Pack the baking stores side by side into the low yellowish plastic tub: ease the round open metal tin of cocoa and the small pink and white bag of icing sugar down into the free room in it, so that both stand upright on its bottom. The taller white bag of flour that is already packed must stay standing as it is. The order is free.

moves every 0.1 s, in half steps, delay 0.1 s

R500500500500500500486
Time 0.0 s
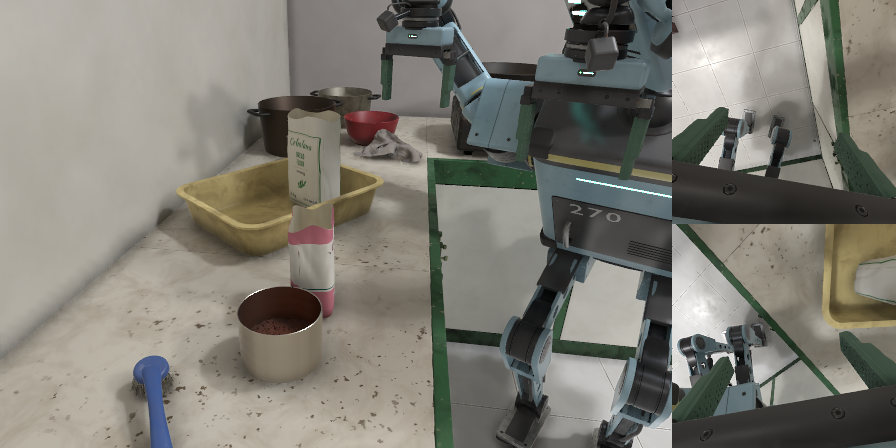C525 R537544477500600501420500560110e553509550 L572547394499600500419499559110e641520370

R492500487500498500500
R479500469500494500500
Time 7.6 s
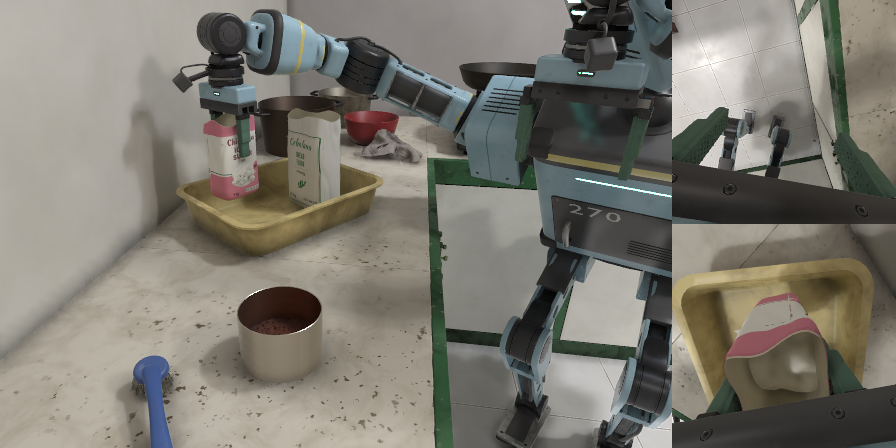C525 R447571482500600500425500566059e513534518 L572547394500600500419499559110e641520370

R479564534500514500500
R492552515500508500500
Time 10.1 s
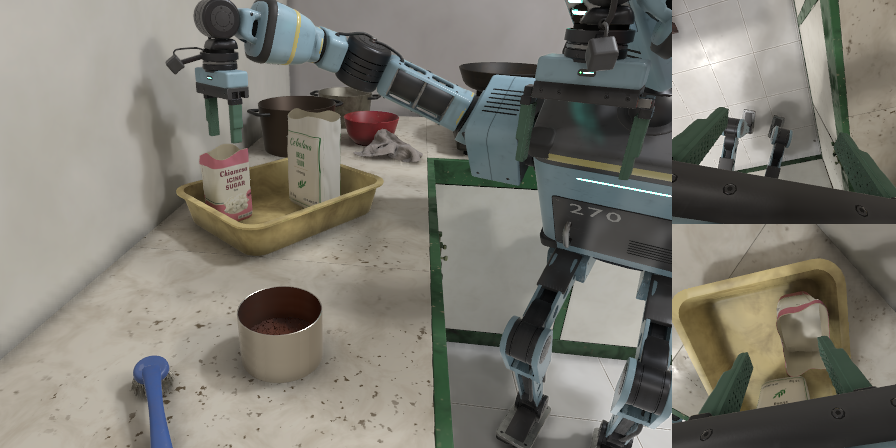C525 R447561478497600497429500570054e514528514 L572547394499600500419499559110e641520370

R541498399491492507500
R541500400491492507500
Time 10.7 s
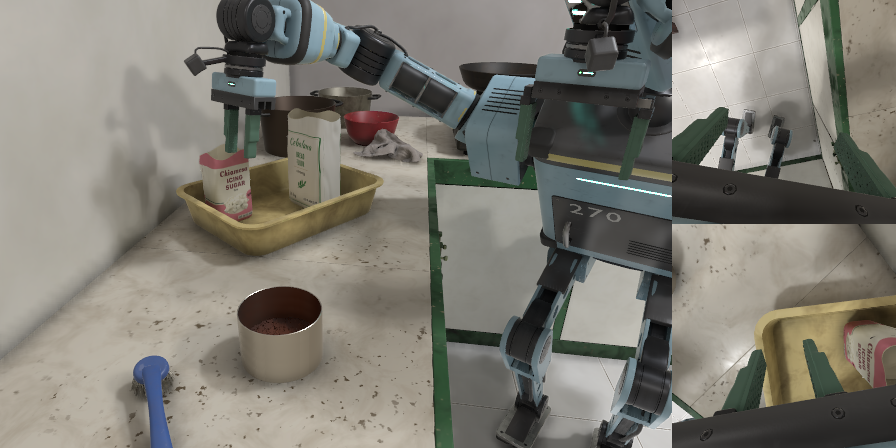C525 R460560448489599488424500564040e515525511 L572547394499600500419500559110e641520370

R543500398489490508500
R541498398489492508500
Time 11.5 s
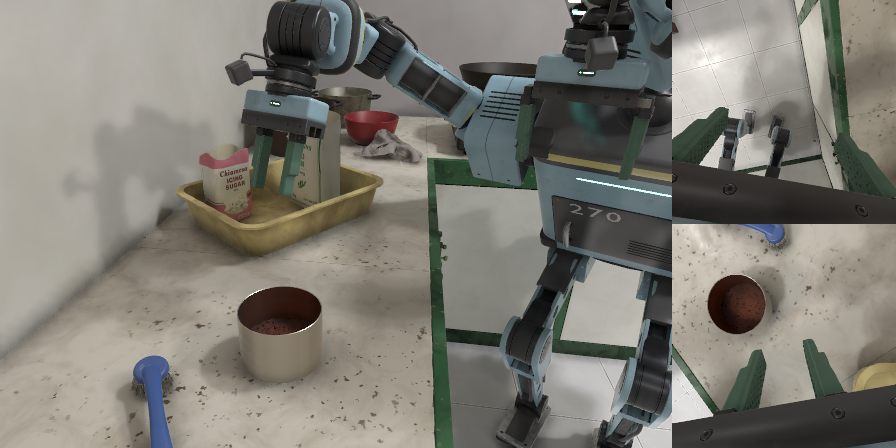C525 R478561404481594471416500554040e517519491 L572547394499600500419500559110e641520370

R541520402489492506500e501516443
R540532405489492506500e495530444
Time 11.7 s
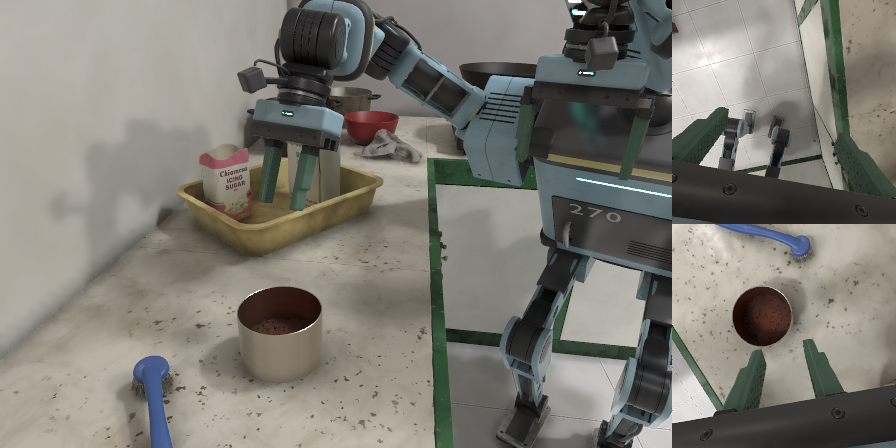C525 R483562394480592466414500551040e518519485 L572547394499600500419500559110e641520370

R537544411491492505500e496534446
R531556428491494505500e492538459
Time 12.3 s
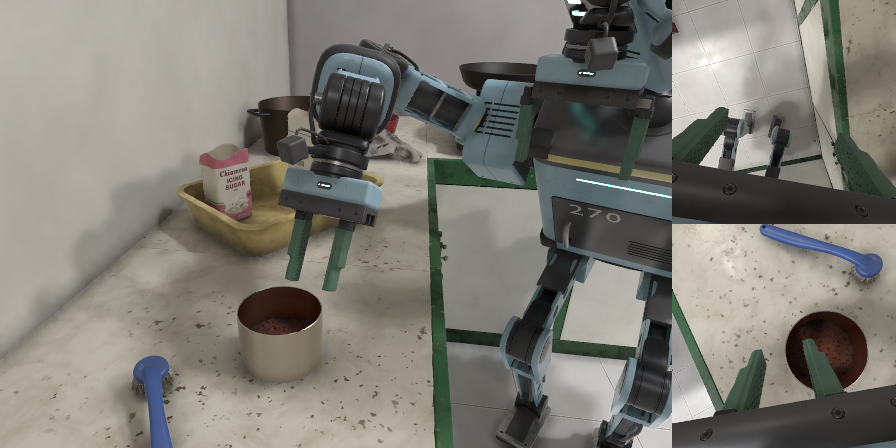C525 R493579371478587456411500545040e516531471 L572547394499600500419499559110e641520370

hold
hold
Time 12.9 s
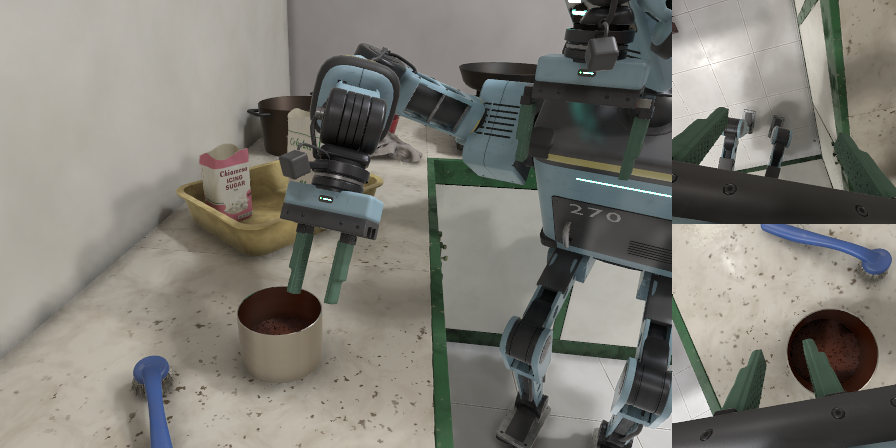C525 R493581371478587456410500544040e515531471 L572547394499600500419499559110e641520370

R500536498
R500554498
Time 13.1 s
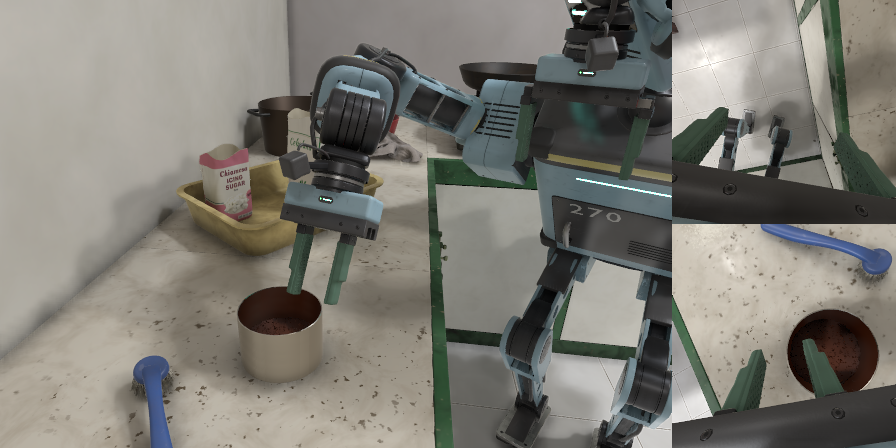C525 R493582370478587455410500545040e515532471 L572547394499600500419499559110e641520370

R498562498
R500554500
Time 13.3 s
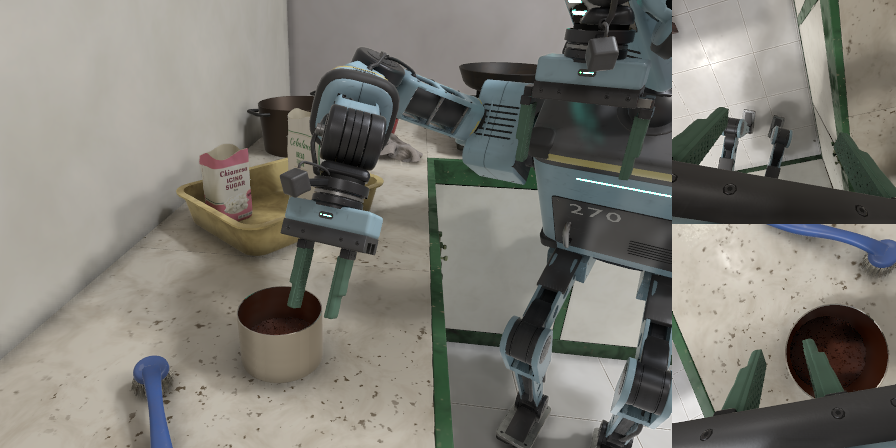C525 R493587370478587456410500544040e515533471 L572547394499600500419499559110e641520370

R500540502500500502500
R500524500
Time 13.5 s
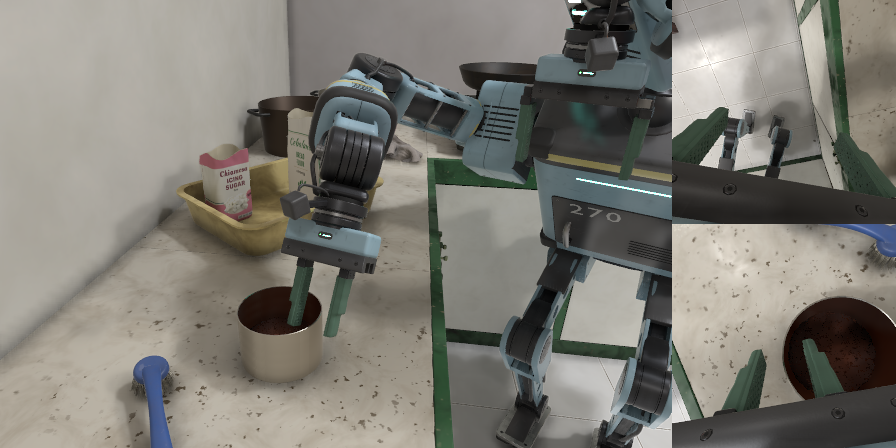C525 R493594370478587456410500545040e514536470 L572547394499600500419499559110e641520370

hold
R500502500
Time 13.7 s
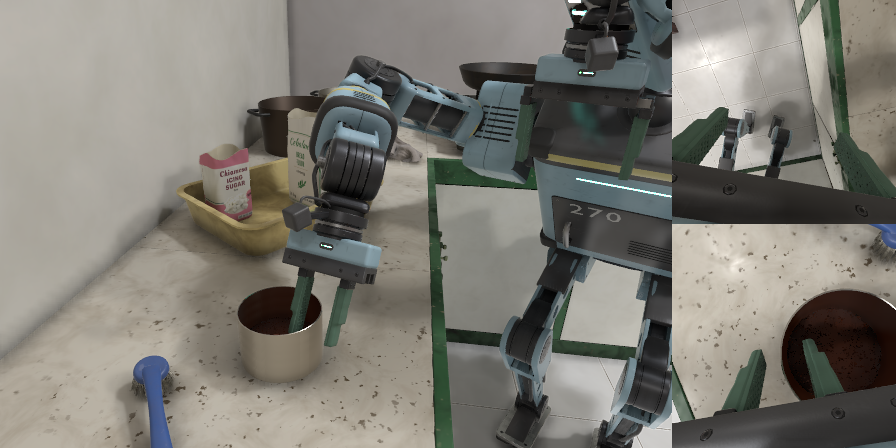C525 R493596370478587456410500545040e514536470 L572547394499600500419499559110e641520370

hold
hold
R500500500500500500460
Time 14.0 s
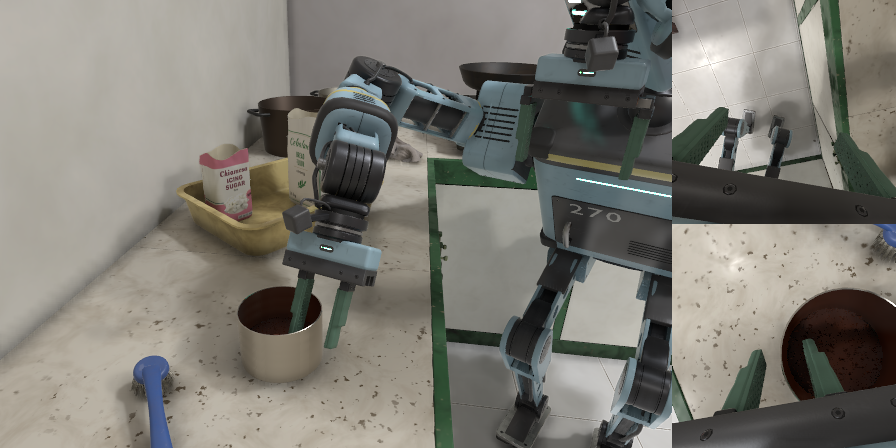C525 R493596370478587456410500545040e514536470 L572547394499600500419499559110e641520370

hold
hold
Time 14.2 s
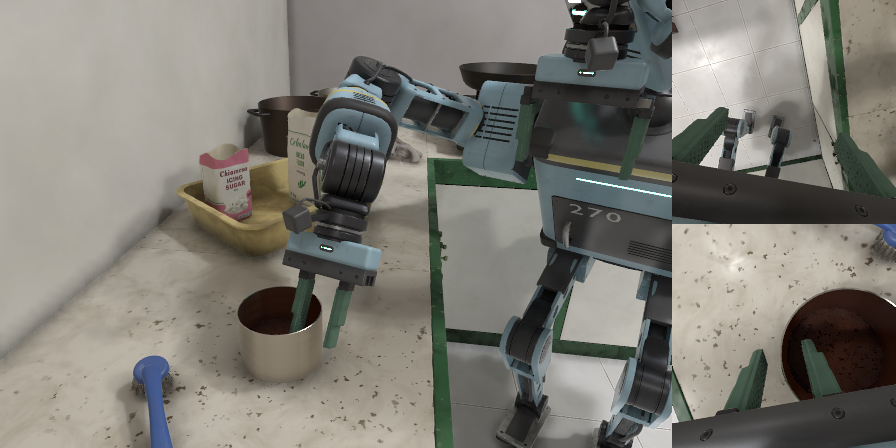C525 R493596370478587456410500545023e514536470 L572547394499600500419499559110e641520370

hold
hold
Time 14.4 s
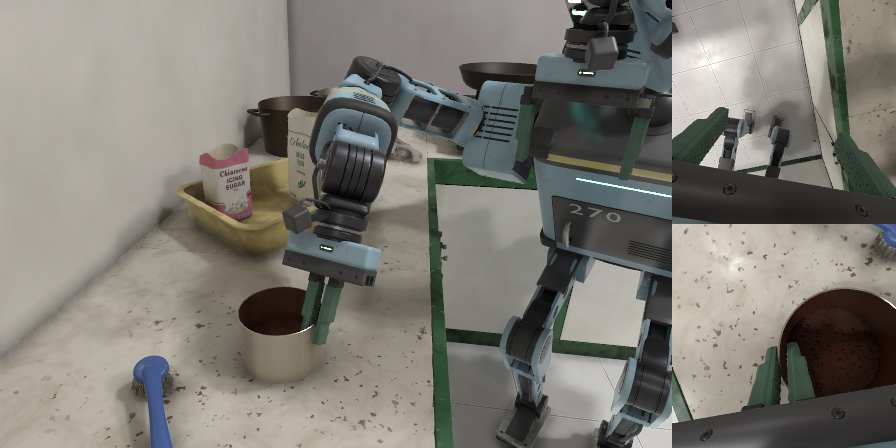C525 R493596370478587456410500545006e514536470 L572547394499600500419499559110e641520370

hold
hold
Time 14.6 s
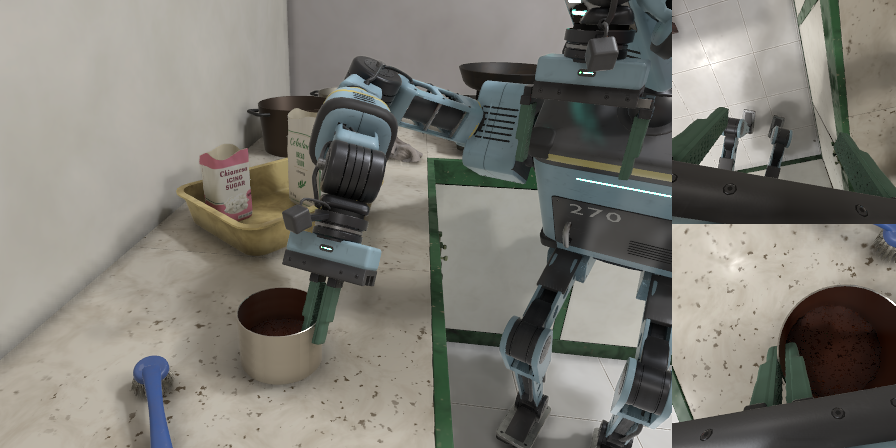C525 R493596370478587456410500545006e514536470 L572547394499600500419499559110e641520370

hold
hold
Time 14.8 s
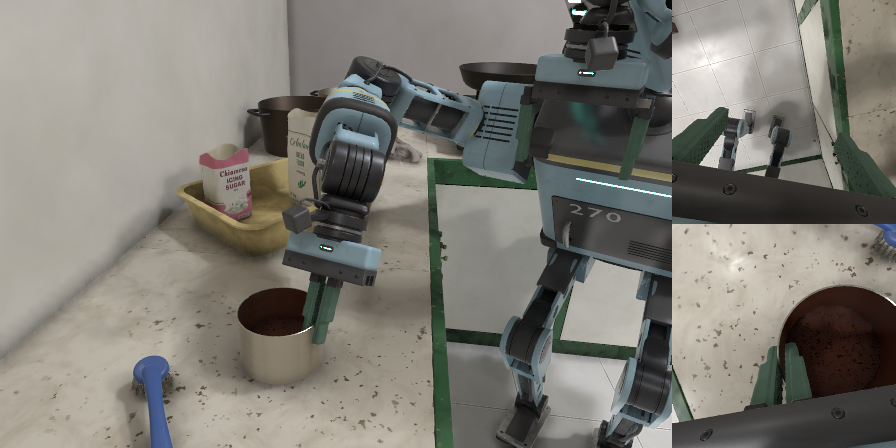C525 R493596370478587456410500545005e514536470 L572547394499600500419499559110e641520370

R500478500
R500458500
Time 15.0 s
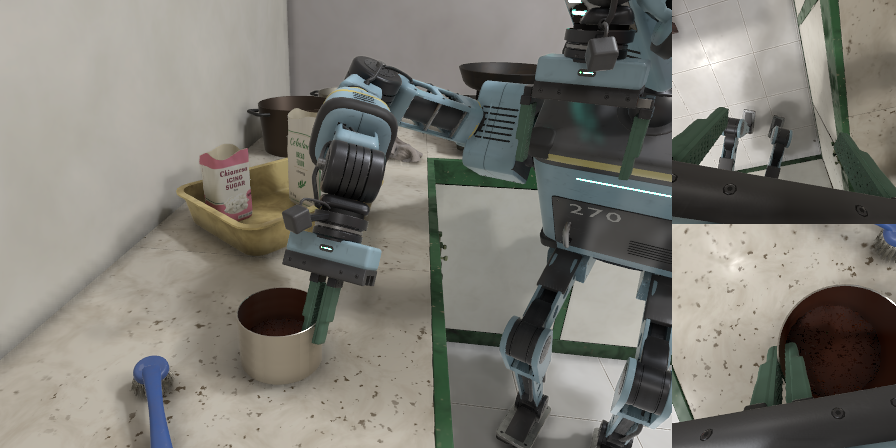C525 R493596370478587456411500545006e514536470 L572547394499600500419499559110e641520370

R500448500
R500456500
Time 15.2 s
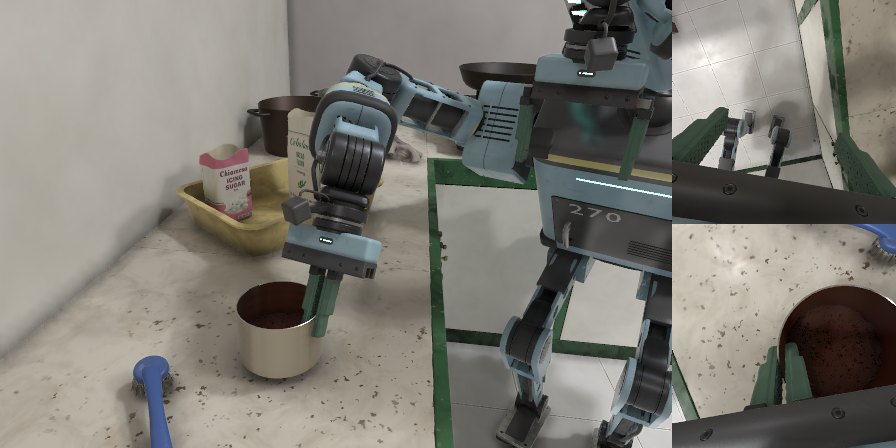C525 R493591370478587456410500545006e514534471 L572547394499600500419499559110e641520370

R500474500
hold
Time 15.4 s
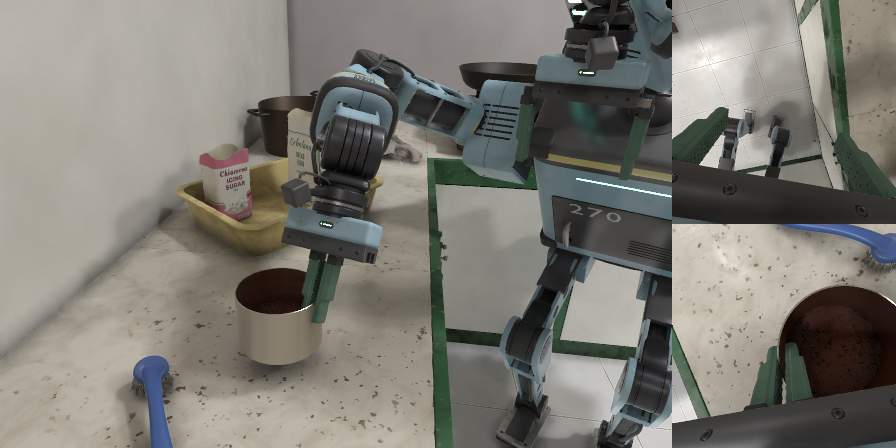C525 R493587370478587456410500545006e515532471 L572547394499600500419499559110e641520370

hold
hold
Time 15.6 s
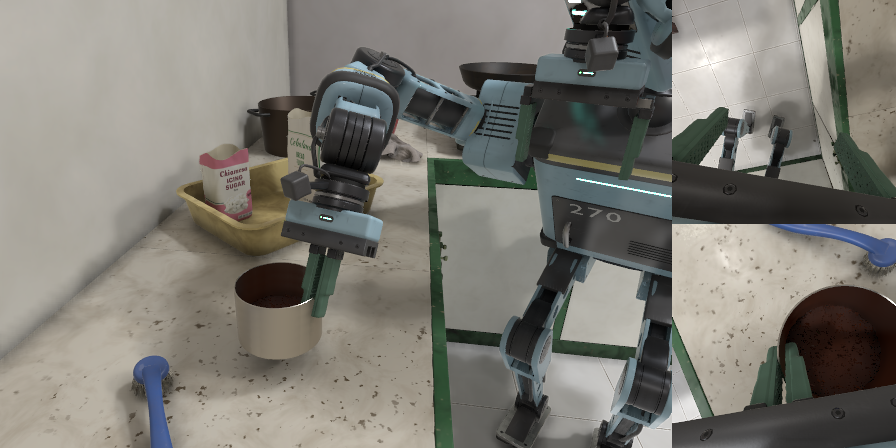C525 R493587370478587456410500545006e515532471 L572547394499600500419499559110e641520370

R498476500500506500500
R497450505500516500500
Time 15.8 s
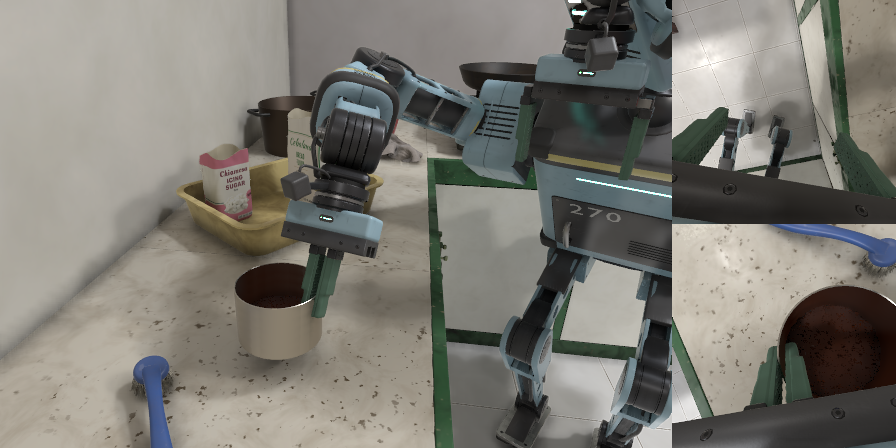C525 R493585370477587456411500546006e515532471 L572547394500600500419500559110e641520370

R494426515500526500500e507482503
R487418530500532502500
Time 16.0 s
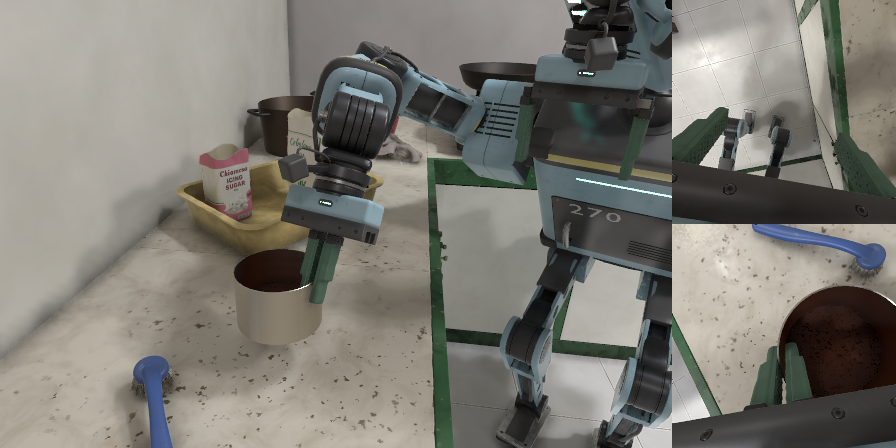C525 R492577372473587458416500554006e516529471 L572547394499600500419499559110e641520370

R475430548500536502500
R471446563500536500500
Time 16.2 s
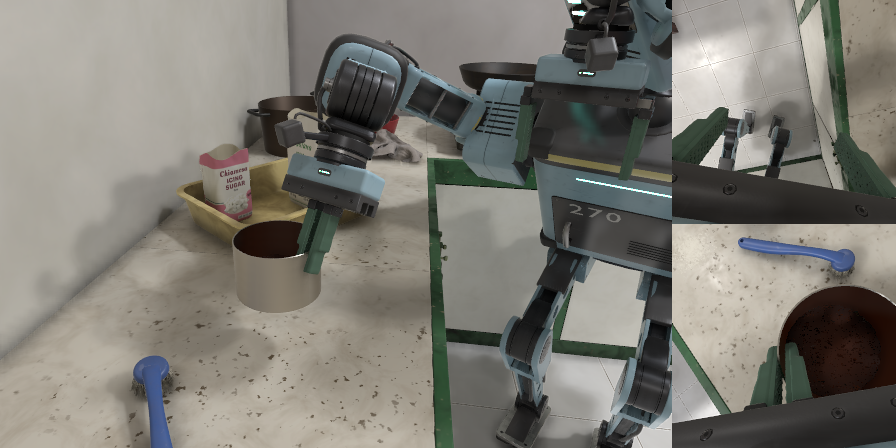C525 R490571375469587461422500562006e517528472 L572547394500600500419500559110e641520370

R467464574500536500500
R465476576500536500500
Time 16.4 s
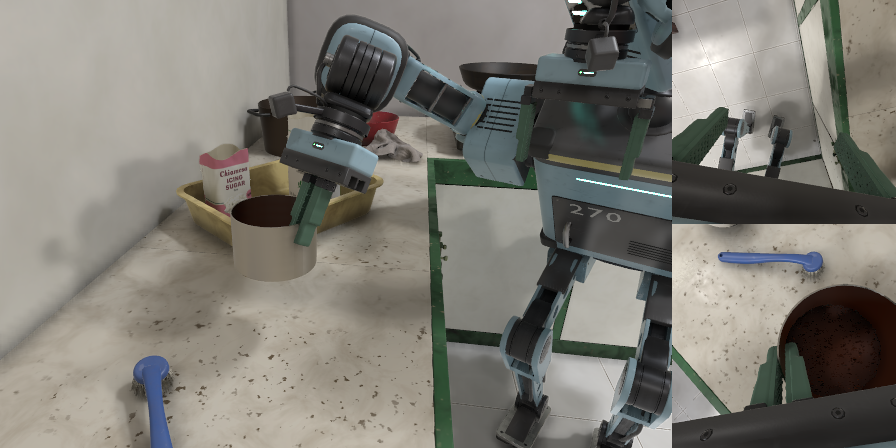C525 R486565385463587467434500575006e517523479 L572547394499600500419499559110e641520370

R467484574500536500500
R467488574500536502500
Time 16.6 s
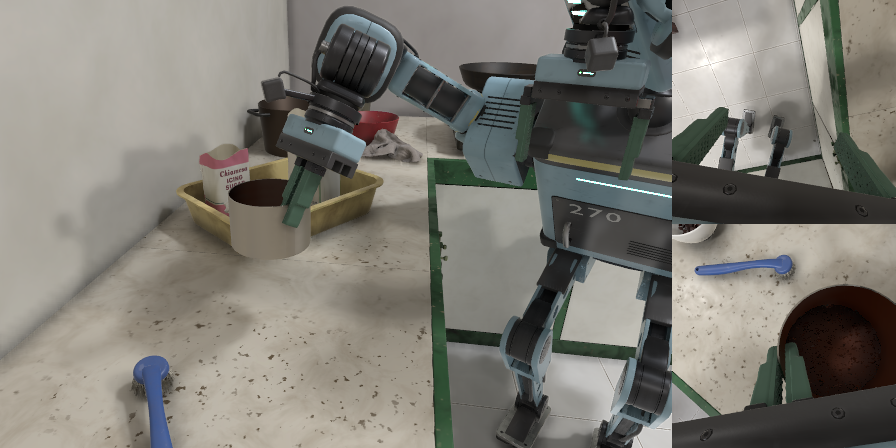C525 R483564391460587471442500581006e517523481 L572547394499600500419499559110e641520370

R469494574502536502500
R469496574502536500500
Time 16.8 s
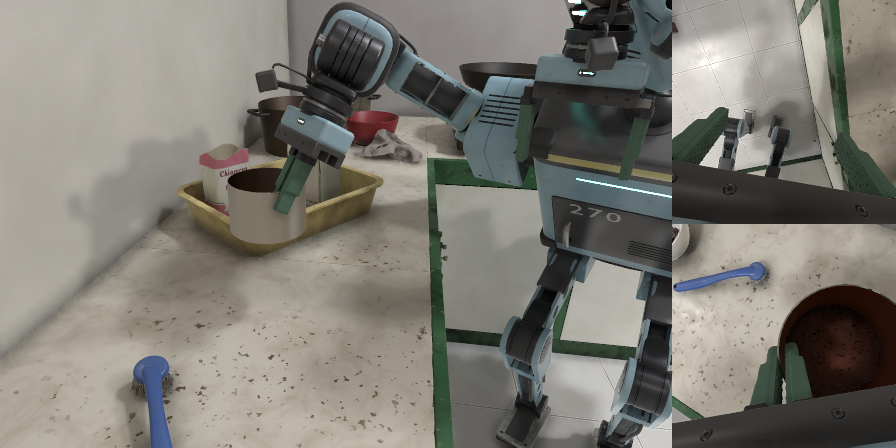C525 R479563401455586478456500590006e516521488 L572547394499600500419499559110e641520370

R469498574500536500500
R469500574500536500500e493508535
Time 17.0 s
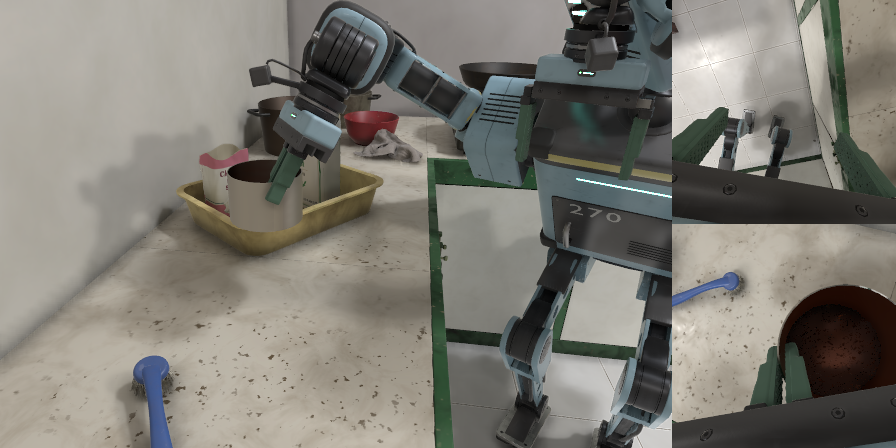C525 R475563409453587484469500595006e516521493 L572547394499600500419499559110e641520370

R471502571500536500500
R471504571502538500500
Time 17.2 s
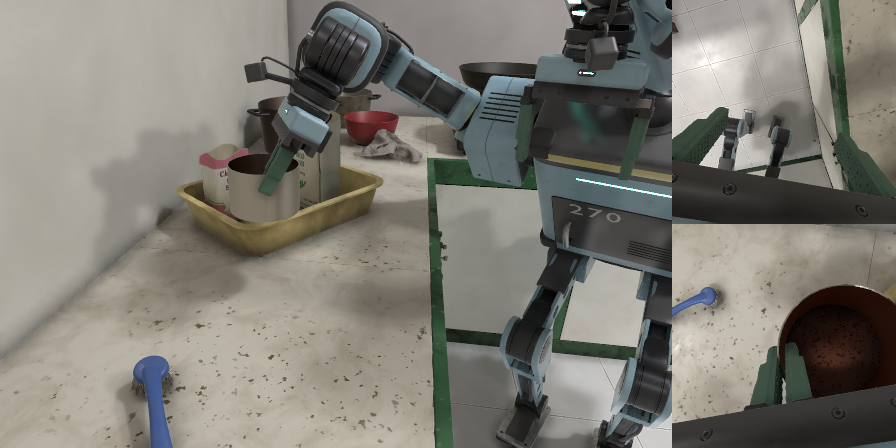C525 R472563416451587491482501598006e515522497 L572547394499600500419499559110e641520370

R471504571502536500500
R473508571500536500500
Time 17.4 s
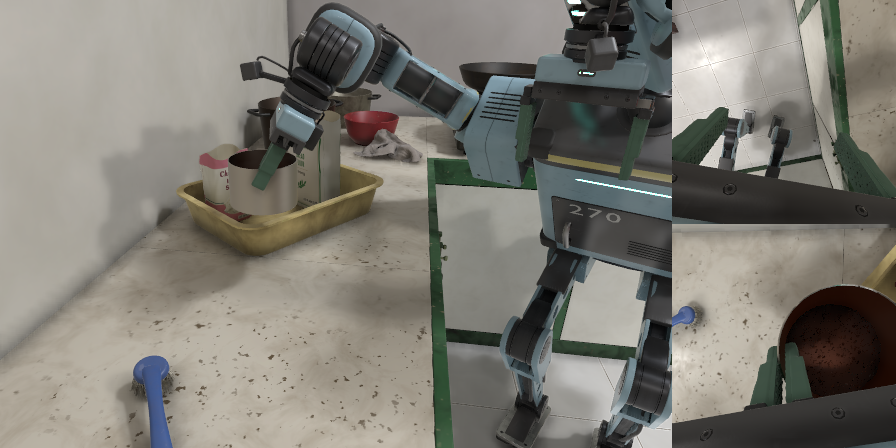C525 R469564424450587498496500600006e515523500 L572547394499600500419499559110e641520370

R471512573500536500500
R471514573502536500500
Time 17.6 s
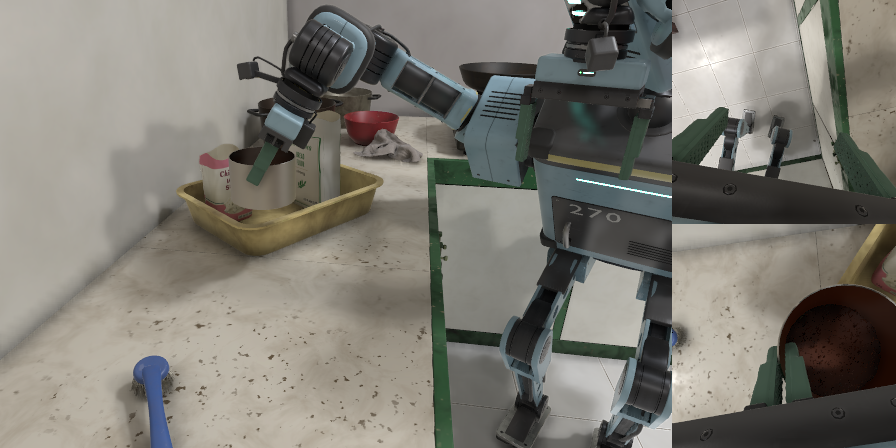C525 R466565432450587504510501600006e515524503 L572547394499600500419499559110e641520370

R471518573502536500500
R473522573500538502500
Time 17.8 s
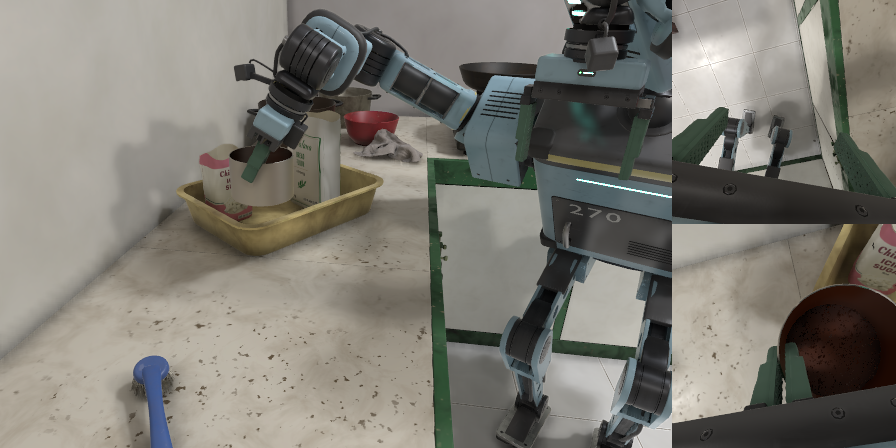C525 R462567440452587511523500597006e514525506 L572547394499600500419499559110e641520370

R473528575500538502500
R473538573502536500500
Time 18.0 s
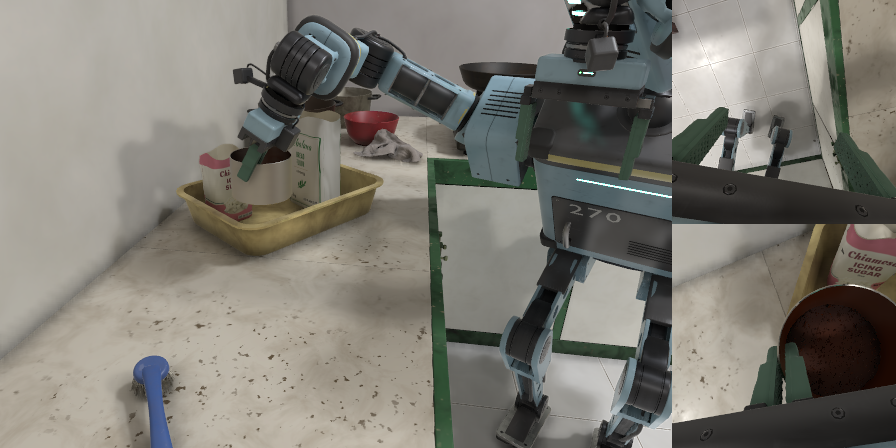C525 R459570448453587518537501593006e514528510 L572547394499600500419499559110e641520370

R474552567502536500500
R479566558500536500500
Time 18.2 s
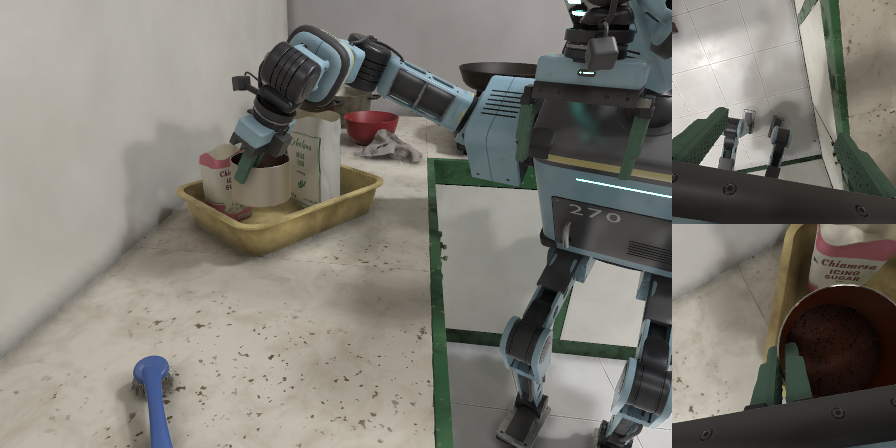C525 R456576455456587524549500587006e513530512 L572547394499600500419499559110e641520370

R486576543500532500500
R492578528502528500500
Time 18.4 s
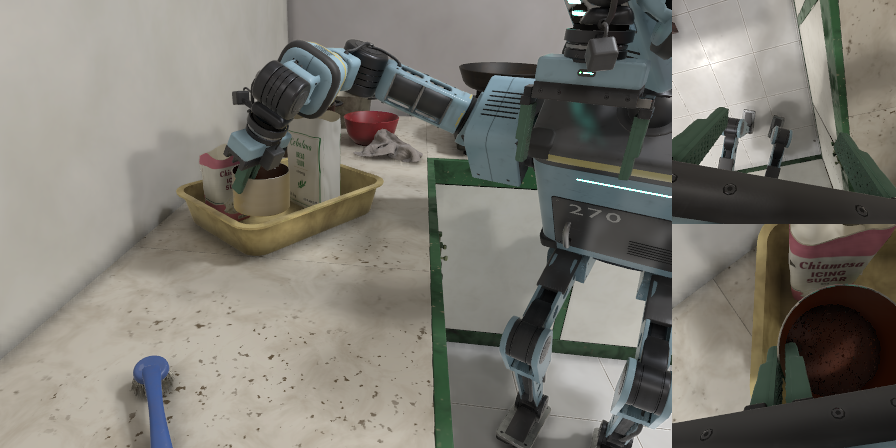C525 R455584461460587529560501580006e512534513 L572547394499600500419499559110e641520370

R498562512502518500500
R500542502
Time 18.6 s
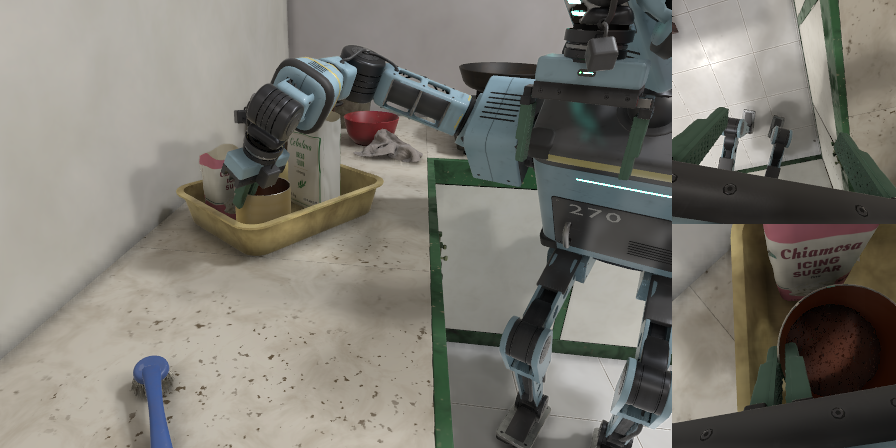C525 R454591462462586533566500575006e511536512 L572547394499600500419499559110e641520370

R500528500
R500522500
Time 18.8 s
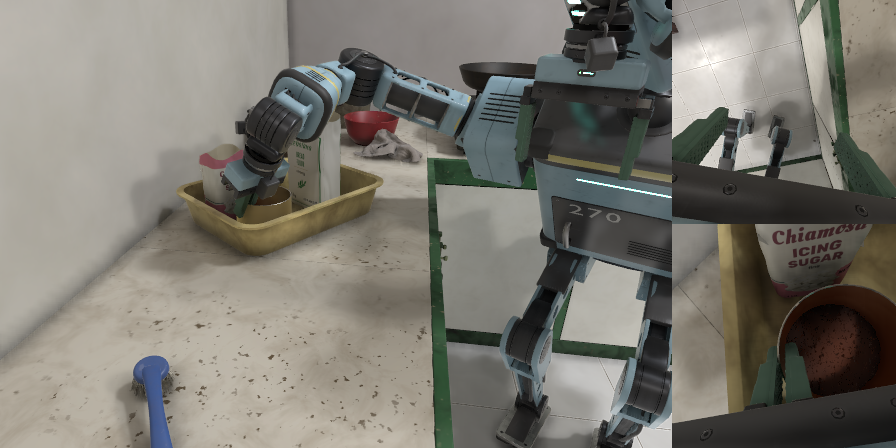C525 R454595462462587533566500575006e510537512 L572547394499600500419499559110e641520370

R500512500
hold
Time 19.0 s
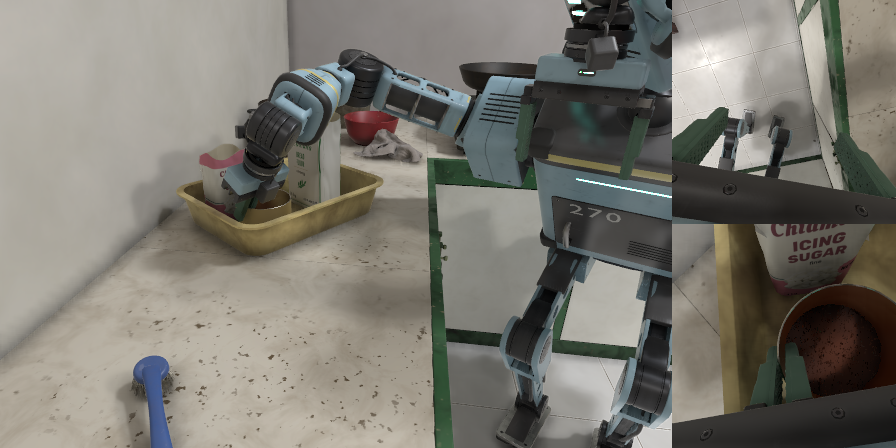C525 R454595462463587533566500575006e510537511 L572547394499600500419499559110e641520370

hold
hold
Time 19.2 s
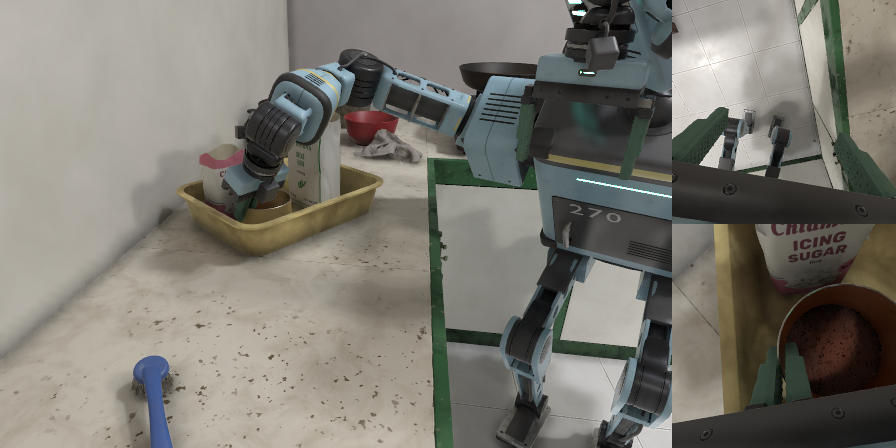C525 R454595462463587533566500575006e510537511 L572547394499600500419499559110e641520370

hold
R500508500500500500521
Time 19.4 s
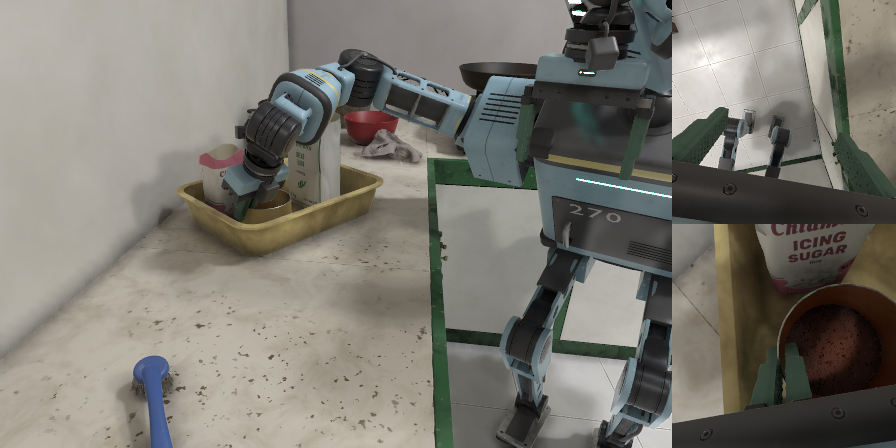C525 R454595462463587533566500575006e510537511 L572547394499600500419499559110e641520370

hold
R500506500
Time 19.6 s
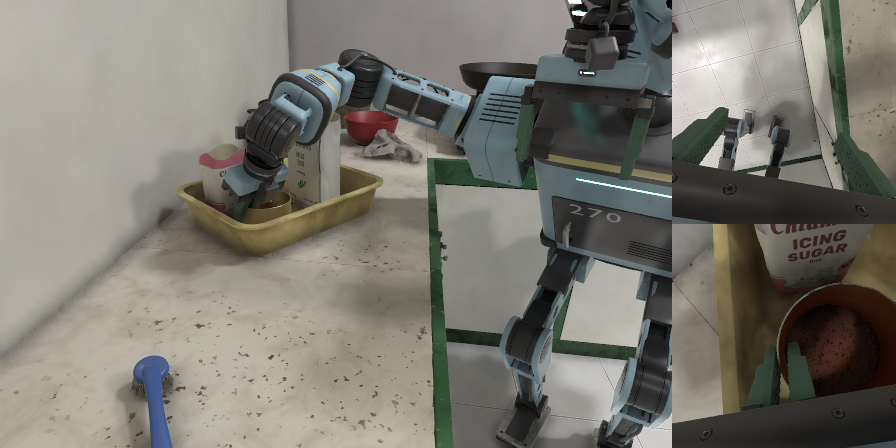C525 R454596462463587533566500575024e510537511 L572547394499600500419499559110e641520370

hold
hold
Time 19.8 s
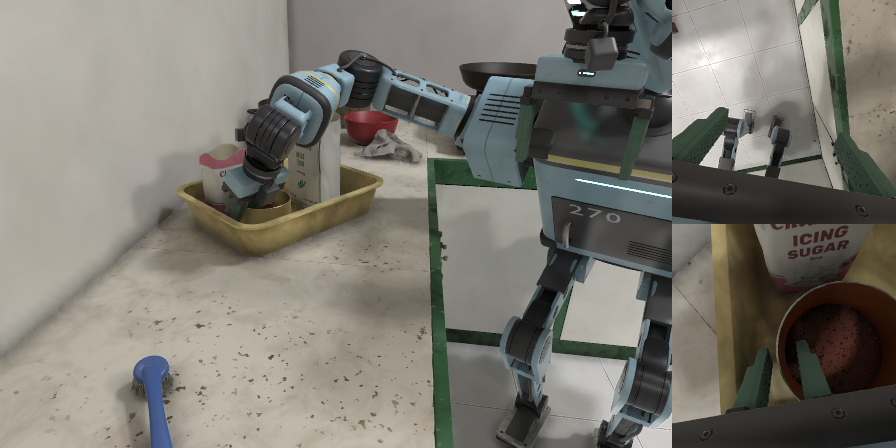C525 R454596462463587533566500575027e510537512 L572547394499600500419499559110e641520370

R500484500
R498462500
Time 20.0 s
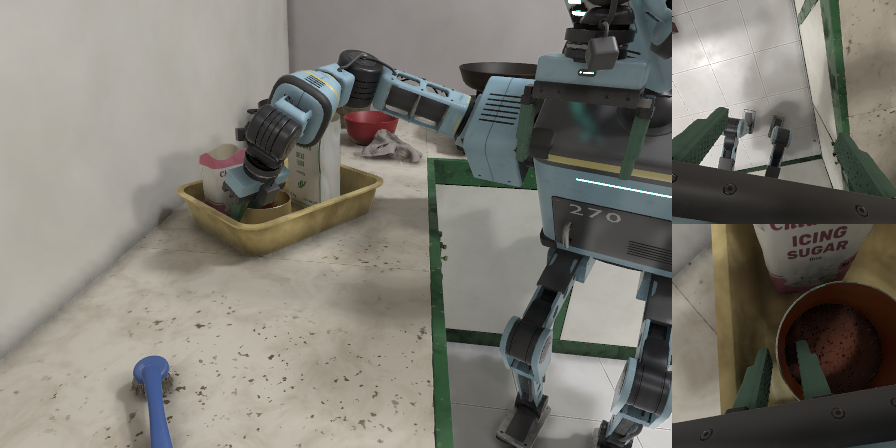C525 R454595462463587533566500575027e510537512 L572547394499600500419499559110e641520370

R500436500
R500420500
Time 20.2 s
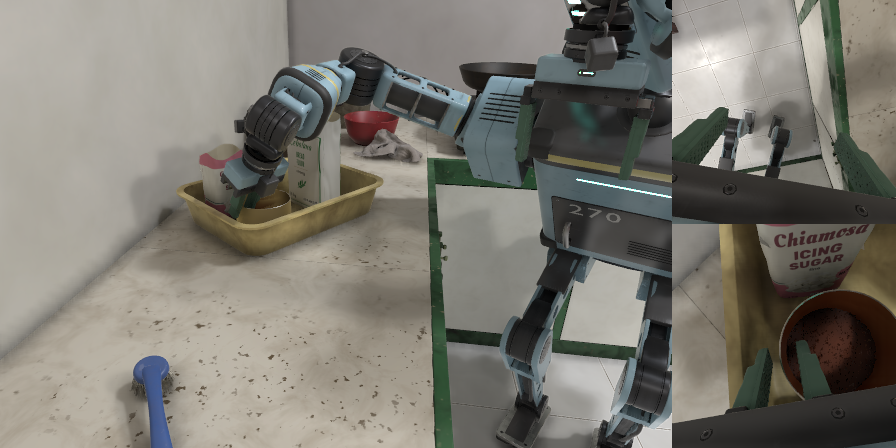C525 R454589462463587533566500575027e511535512 L572547394499600500419499559110e641520370

R500408500
R500404500
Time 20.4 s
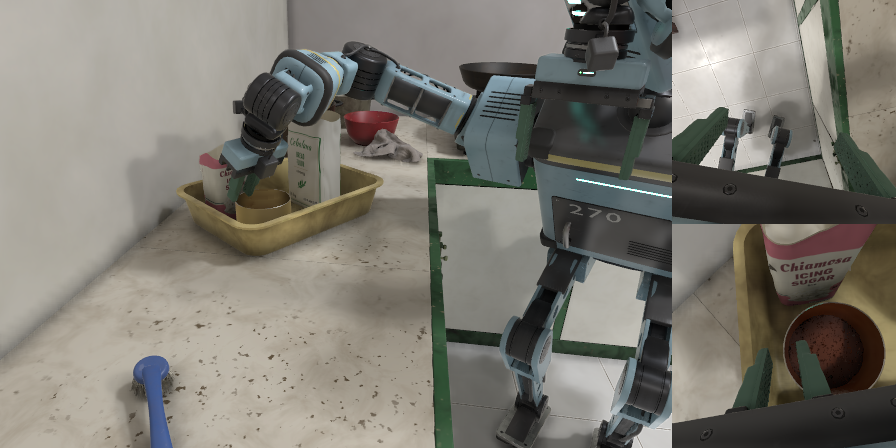C525 R454579462463587533566500575027e512531511 L572547394499600500419499559110e641520370

R502406500
R502414500500500500500
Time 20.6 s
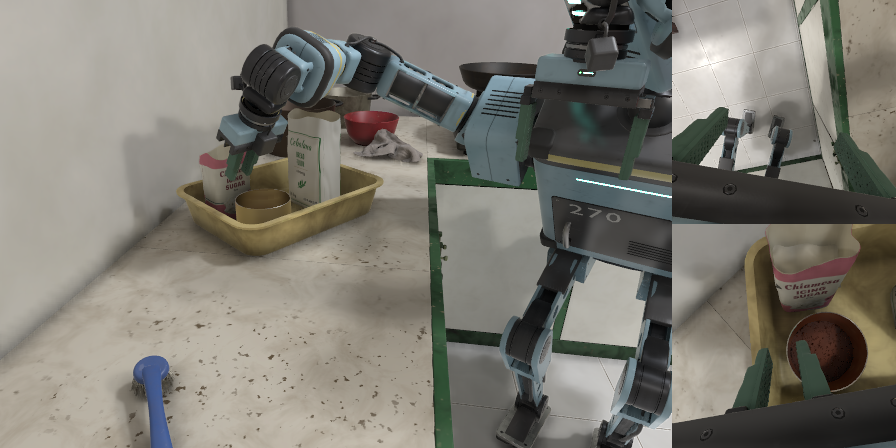C525 R454569462463587533566500575027e514527510 L572547394499600500419499559110e641520370

R500434500
R498456500
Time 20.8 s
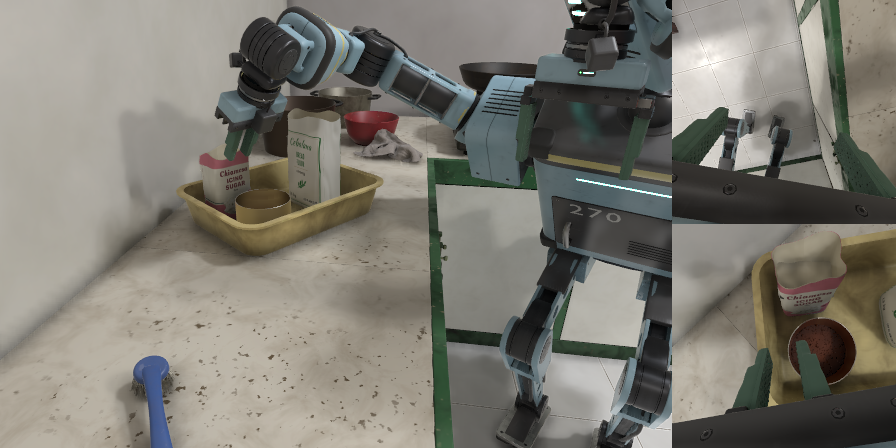C525 R454561462463587533566500575027e515524509 L572547394499600500419499559110e641520370

R500478500
R500492500
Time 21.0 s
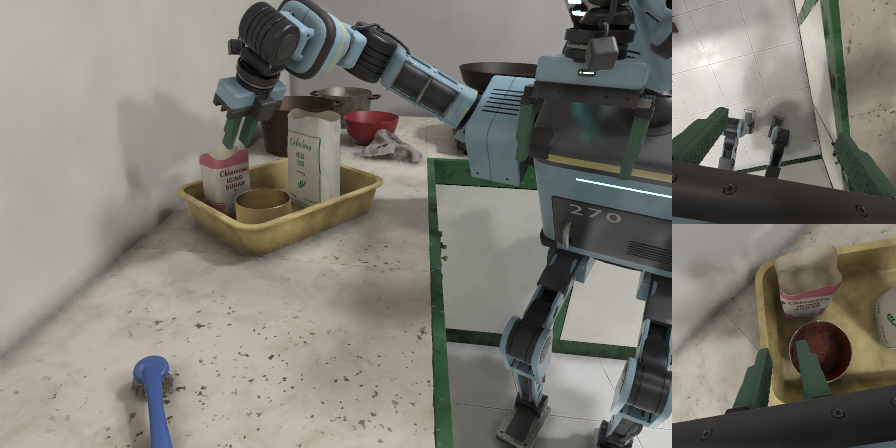C525 R454558462463587533566500575027e516523508 L572547394499600500419499559110e641520370

hold
hold
